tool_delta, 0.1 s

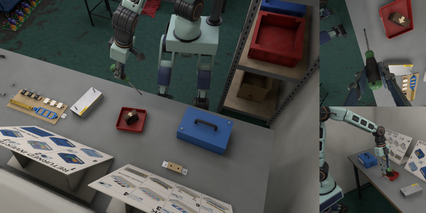R -210 697 626, -28 96 9, -31 0 -95, 32. Base. Camera 875, -5 84 53, 100 5 0

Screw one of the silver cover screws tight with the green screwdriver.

R506500490500472499468 B500500500
